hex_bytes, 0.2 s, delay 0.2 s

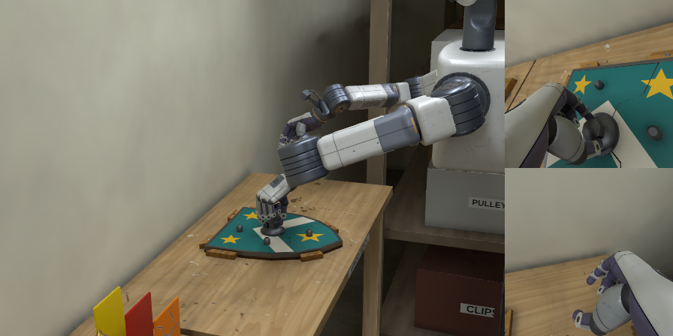R 88 642 1983, -41 87 -26, -54 0 84, 28, tips 15 17 124, 15 76 125, 7 44 74, -10 40 66, -21 39 60. L 26 744 1669, 0 100 0, 94 0 34, 17, tips 14 -23 124, 16 -65 126, 6 -44 72, -10 -40 64, -21 -39 57. Camera 791, -1 33 94, 100 3 0

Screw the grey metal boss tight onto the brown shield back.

800800800800800800B4880080080080080080080080080080080080080080080080D8098017E97FDCD4FB27FF7F37F980380C7F98017FF7EC8028007F07FB8067F1
